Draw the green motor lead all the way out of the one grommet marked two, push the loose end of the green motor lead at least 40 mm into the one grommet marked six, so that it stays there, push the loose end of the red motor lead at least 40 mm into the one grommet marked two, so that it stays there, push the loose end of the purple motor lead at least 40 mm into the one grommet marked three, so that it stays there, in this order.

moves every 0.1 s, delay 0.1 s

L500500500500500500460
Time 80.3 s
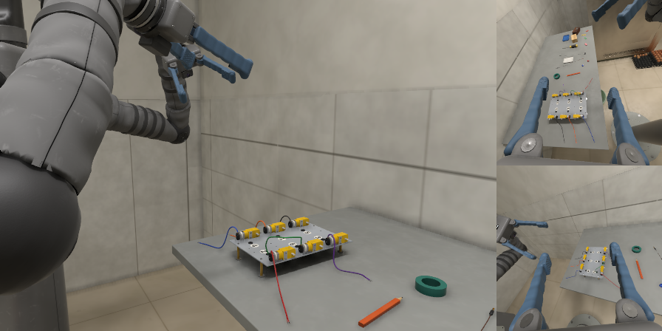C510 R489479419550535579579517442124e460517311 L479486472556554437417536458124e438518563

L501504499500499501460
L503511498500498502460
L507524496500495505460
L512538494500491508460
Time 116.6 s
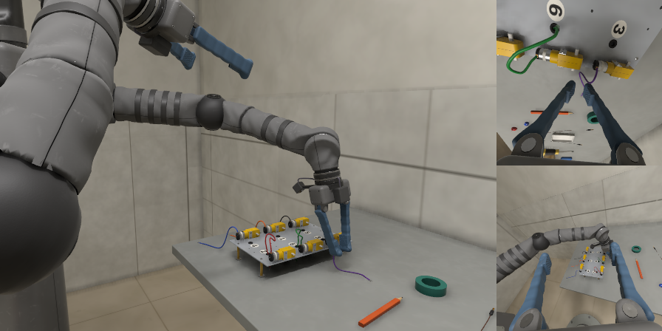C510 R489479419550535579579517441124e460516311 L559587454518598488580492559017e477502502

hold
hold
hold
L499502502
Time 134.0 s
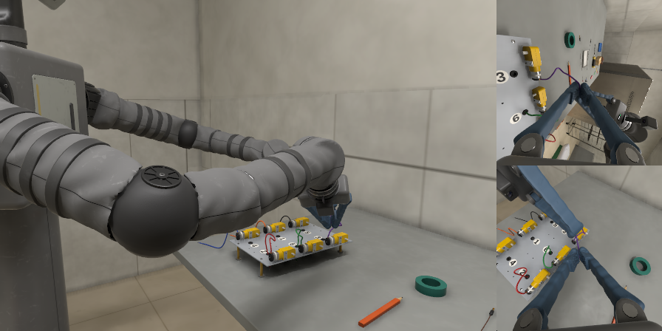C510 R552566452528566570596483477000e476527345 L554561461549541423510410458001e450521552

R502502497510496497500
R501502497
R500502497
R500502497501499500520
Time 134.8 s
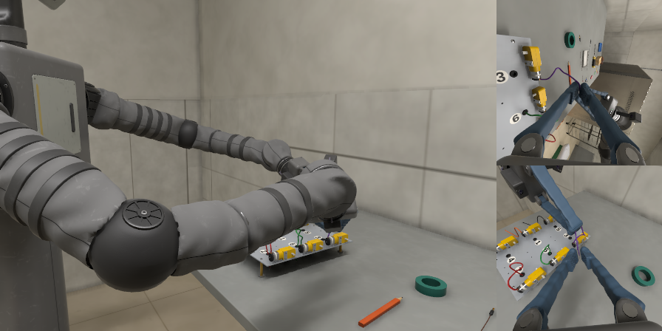C510 R552567450526554580597482481018e472534344 L554561461549541423510410458001e450521551

hold
hold
R499498496
R497497492
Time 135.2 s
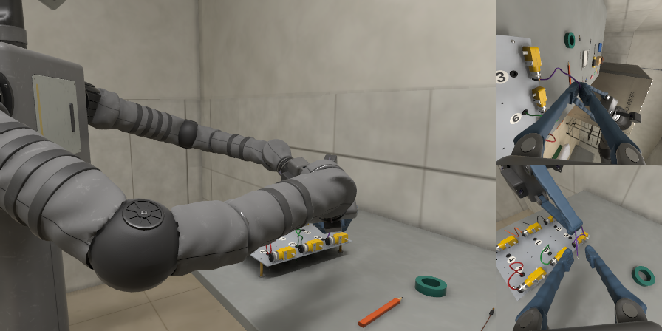C510 R552567450526554580597482481026e472534343 L554561461549541423510410458001e450521552

R496495484
R495494479
R495493479
R496494483
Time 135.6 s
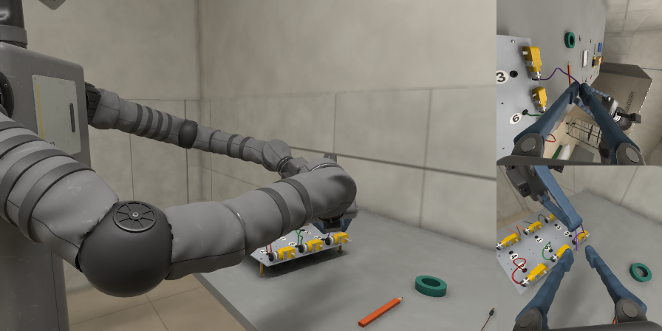C510 R551566446526554580596482481026e471534339 L554561461549541423510410458001e450521551

R497496490500500500500
hold
hold
hold
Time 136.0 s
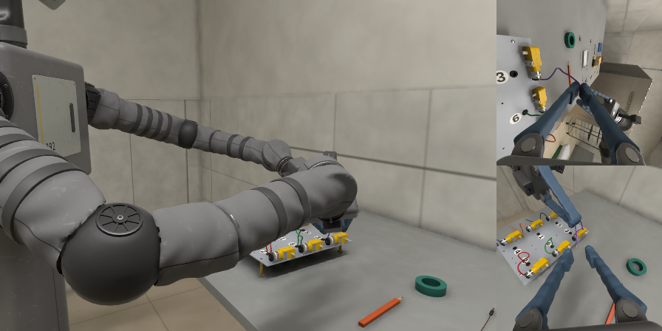C510 R550564442526554580596481481026e469533335 L554561461549541423510410458001e450521551

R495496501 L500500501502501499500
R490490503500501501500 L500500503505502497500
R480480505500503502500 L499500507510504494500
R472471507499504503500 L499500509515506491500
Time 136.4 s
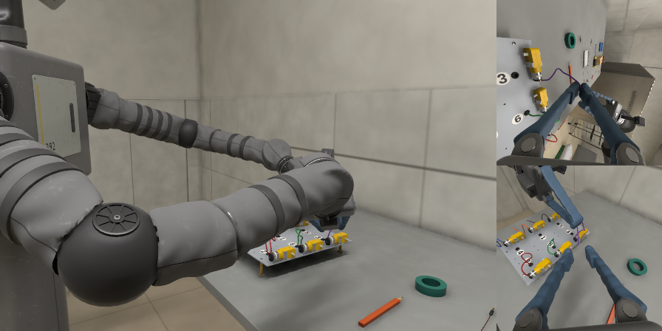C510 R548562442526554580596482480026e469533334 L554561462548543424508411455001e451520552

R464464509499505504500 L499500511518507489500
R460460510499506505500 L499501512519508489500
R458458511500506505500 L499501513520508489500e503475505
R458457511500506505500 L499500513520508489500e503475504
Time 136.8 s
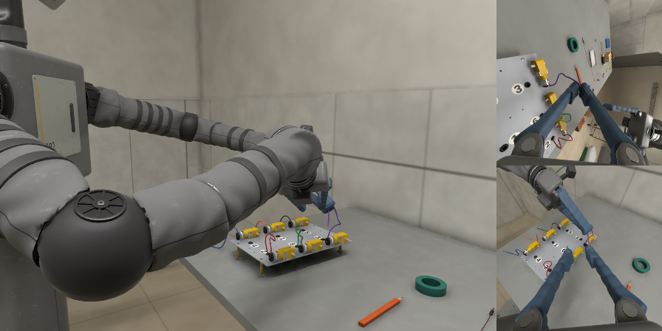C510 R537550445529556578596486474026e469528329 L554561465548551429493421438001e451515553

R458457511500506505500e503485495 L497500512520508489500e502475504
R457457511500506505500 L496501512520509489500
R457457510500506505500 L495502512520509489500
R458457510500506505500 L494502512520509490500
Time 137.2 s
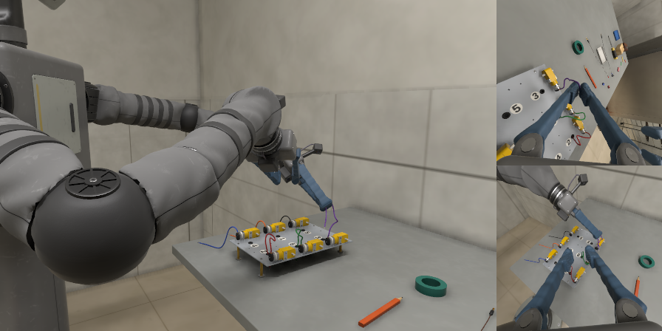C510 R523536449532558575594491467026e469523326 L553561470549560437477439424001e452507555

R458457511499506505500 L494502512520509490500
R458458511499506505500 L495502511520509490500
R459460511499506505500 L496504510520510491500
R462463509500505505500 L498505508521510491500
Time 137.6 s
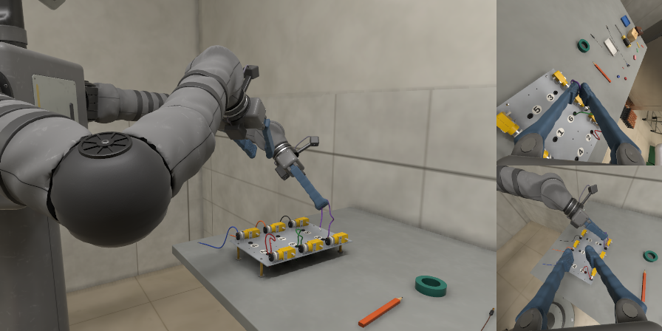C510 R509522453534560573592496460026e473515328 L551562473551567446462462416001e452501556

R470470507500504504500 L499507507521510492500
R478478505 L500508506521510492500
R488488503 L502508506521510492500
R494494502500500501500 L503509505521509492500
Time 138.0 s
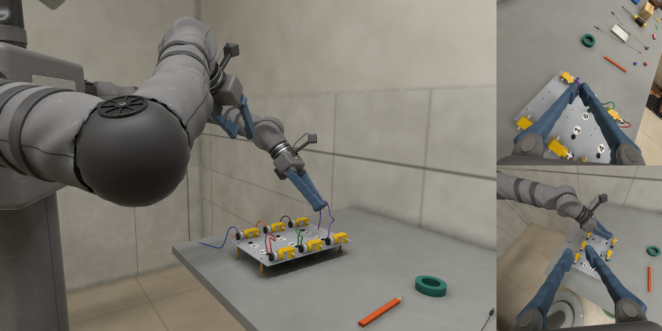C510 R499512455535561571590499456026e477508332 L551564476553573457450486415001e453496554

L504510503521509492500
L505510501520509493500e512487485
L505509501516508494500e511489487
L504506500512506496500
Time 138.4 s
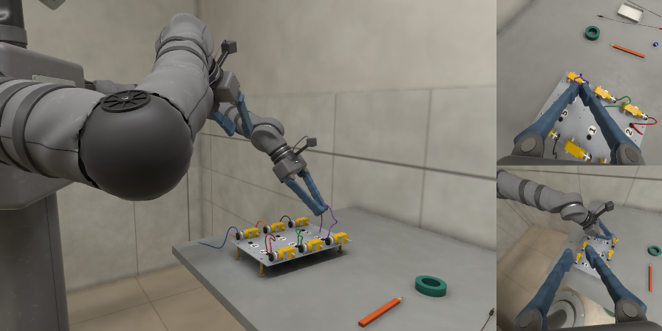C510 R498511455534562571590500456026e477506333 L552568477555577469440511420001e456492551

L502505501507503498500
L501503500
hold
hold
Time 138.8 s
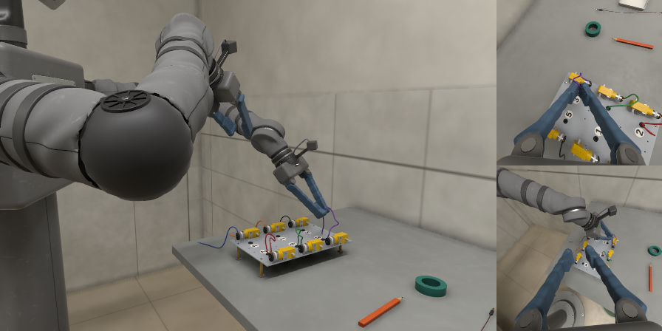C510 R498511455534562571590500456026e477506333 L553569477556578473438519424001e459490548

hold
hold
hold
L502502500
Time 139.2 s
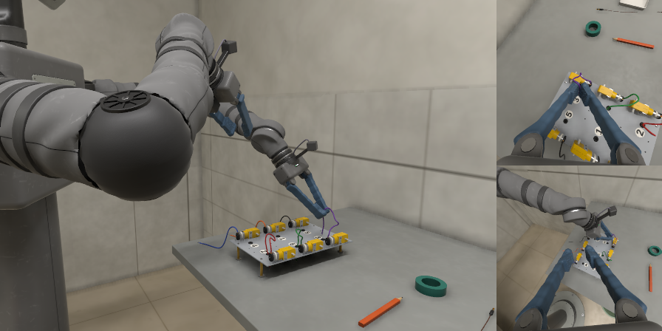C510 R498511455534562571590500456026e477506333 L553569477556578473438519424001e459490548

L504504499
L504505499
hold
L501502500
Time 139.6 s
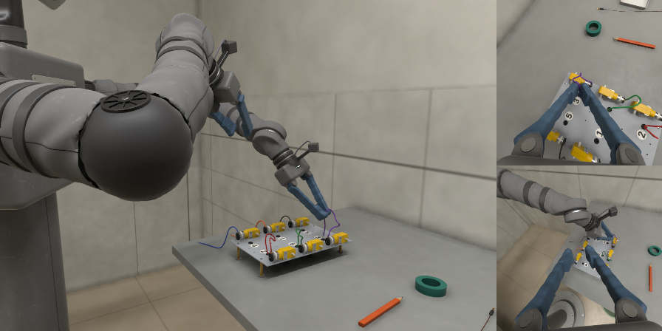C510 R498511455534562571590500456026e477506333 L554570477556578473438519424001e459490547

hold
hold
hold
hold
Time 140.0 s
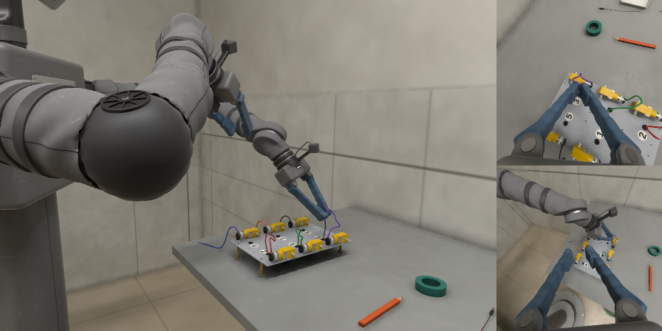C510 R498511455534562571590500456026e477506333 L554571477556578473438519424001e459491547

hold
L499500500
hold
L499500499
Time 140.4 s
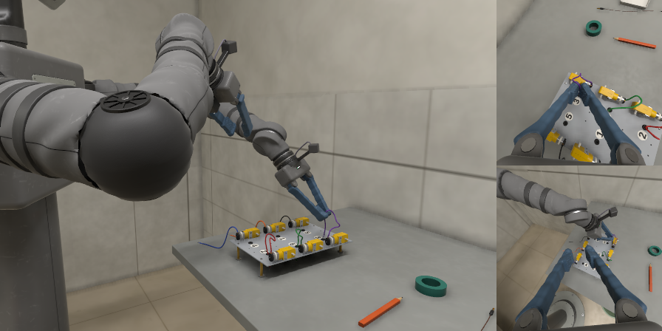C510 R498511455534562571590500456026e477506333 L554571477556578473438519424001e459491547

L499501499
L500503499
L500504500
hold
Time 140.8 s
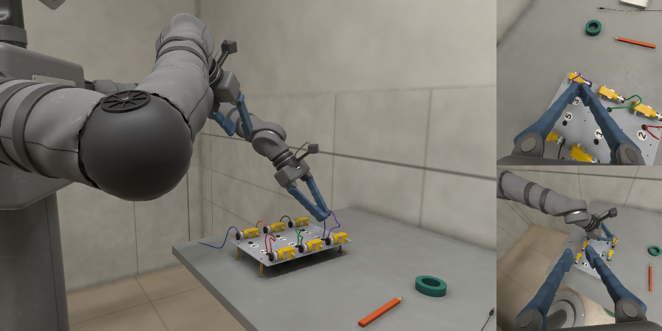C510 R498511455534562571590500456026e477506333 L554571476556578473438519424001e459491547

hold
hold
L499504501500500499500
L499507501
L498509501500500498500
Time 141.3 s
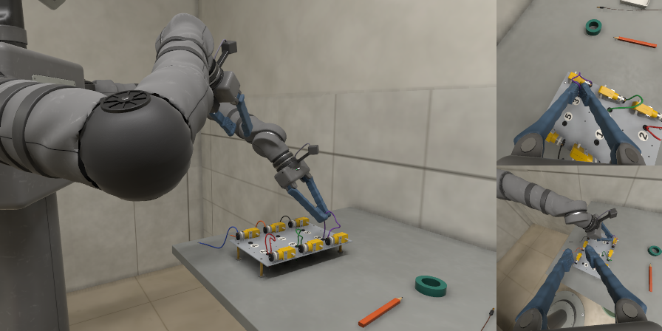C510 R498511455534562571590500456026e477506333 L554572476557578473438519424001e459492547

L499508500
L499506500
hold
hold
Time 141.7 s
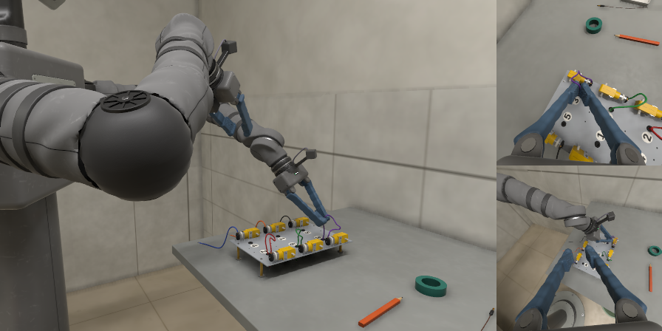C510 R498511455534562571590500456026e477506333 L553575477558577473438520424001e459494548

hold
hold
hold
hold
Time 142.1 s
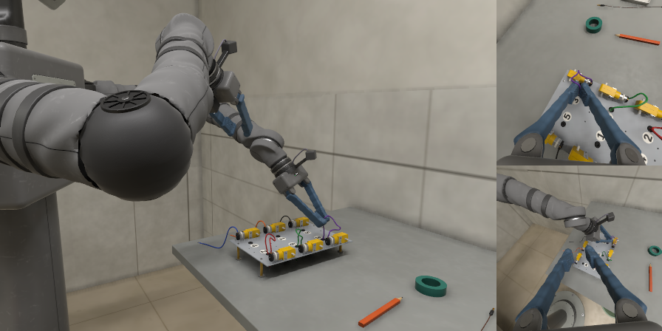C510 R498511455534562571590500456026e477506333 L553575477558577473438520424001e459494548

L500500501
L500501501
L500505501
L500508501
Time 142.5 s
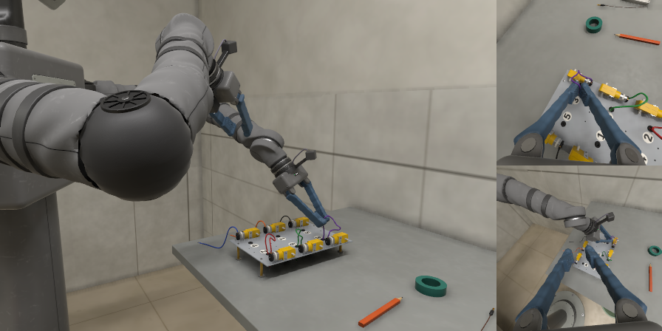C510 R498511455534562571590500456026e477506333 L553575477558577473438520424001e459494548

L499511501499500501500
L499511501499501501500
L499512501498501502500
L500512501
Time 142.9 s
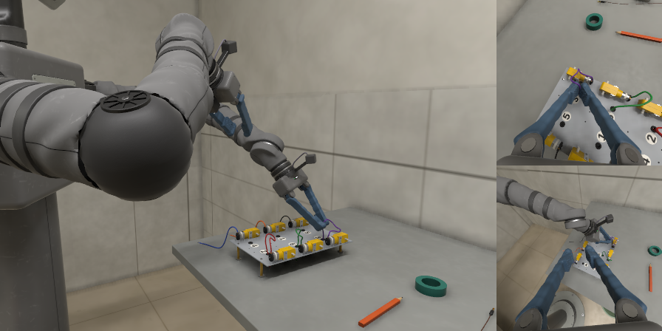C510 R498511455534562571590500456026e477506333 L553578477557577472438519424001e459496548

L501513501498501502500
L501511500
L501508500
L500504500499500500500
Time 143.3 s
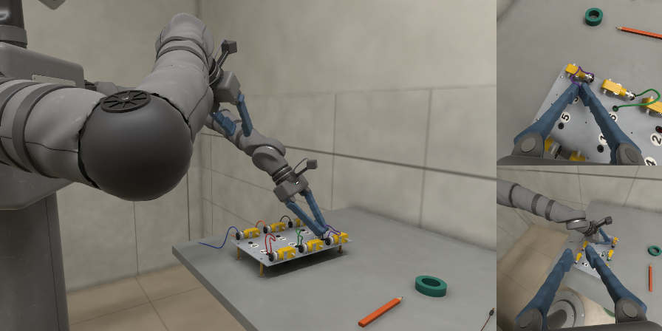C510 R498511455534562571590500456026e477506333 L553582478555578470437516424001e459498547

L500502500
hold
hold
hold
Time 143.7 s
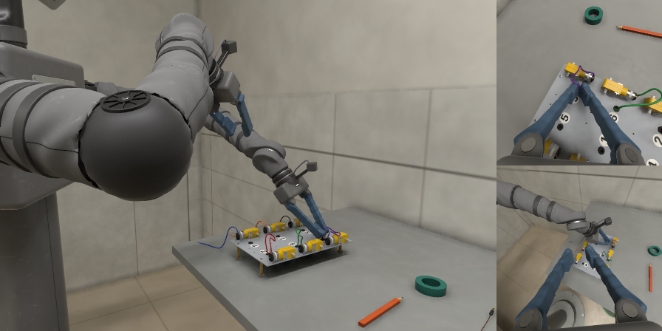C510 R498511455534562571590500456026e477506333 L553583477555578470437516424001e459499547

L500500500500500500517
hold
hold
hold
hold
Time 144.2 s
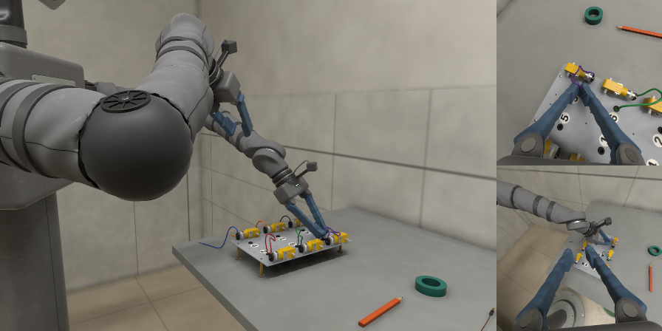C510 R498511455534562571590500456026e477506333 L553583477555577470437516424005e459499547

hold
L499499501
L496498502
L491495505
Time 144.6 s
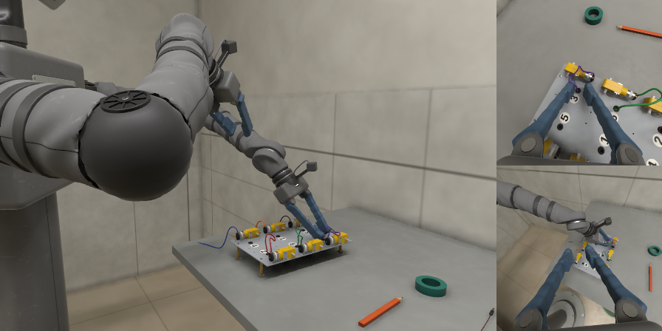C510 R498511455534562571590500456026e477506333 L553583478555577470437516424018e459499547

L485491508
L479483510
L475474510e482480520
L474463508
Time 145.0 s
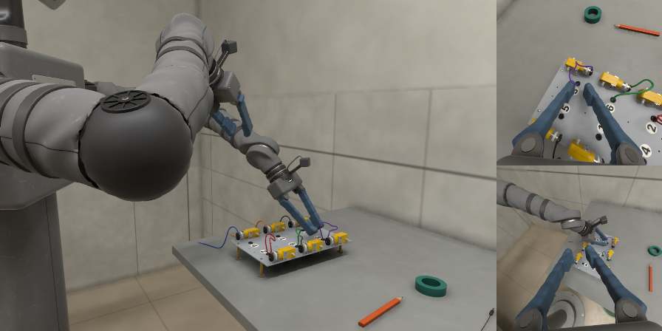C510 R498511455534561571590500456026e477506333 L548580480556577470437516424018e456497551

L474454505
L475450502
L476449500
L480456499
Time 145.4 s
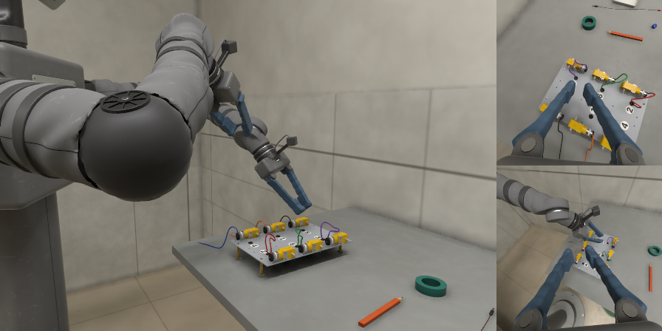C510 R498511455534561571590500456026e477506333 L540565482556577470437516424018e449489558

L485466499
L490478499
hold
hold
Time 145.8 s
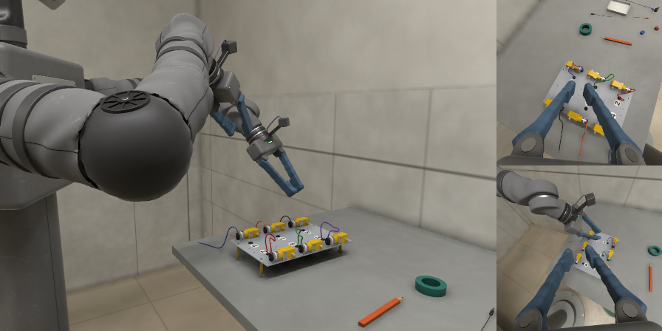C510 R498511455534561571590500456026e477506333 L535554482556577470437516424018e444483562

hold
hold
hold
hold
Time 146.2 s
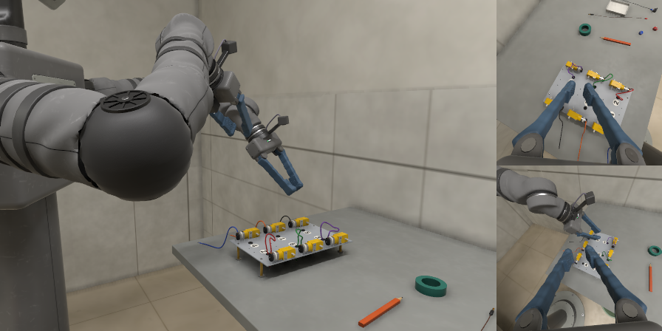C510 R498511455534562571590500456026e477506333 L534553482555577470437516424018e444482562

L502501500498498501500
L504504501496496502500
L507507501492492504500e504504498
L510511501489488506500
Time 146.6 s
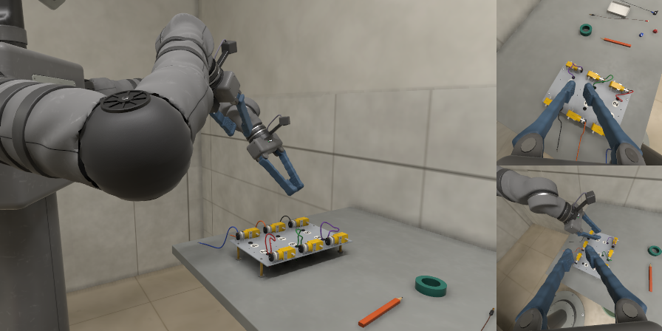C510 R498511455534562571590500456026e477506333 L535554482555577469439513422018e444483562

L513513501486486508500
L514515501484484508500
L515515501483484508500
L515515501483483508500
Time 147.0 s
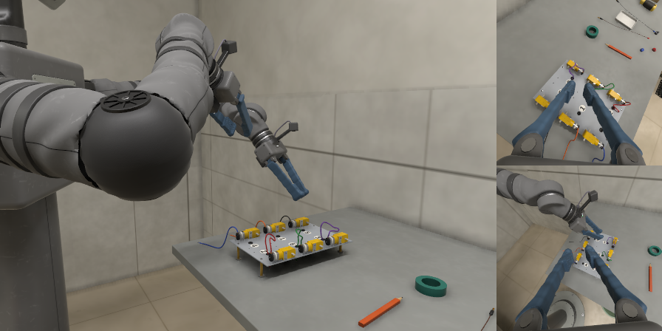C510 R498511455534562571590500456026e477506333 L539558482554577466452494413018e446486561

L516515501483483508500
L516514501483483508500
L515514501484483508500
L515515501484484508500
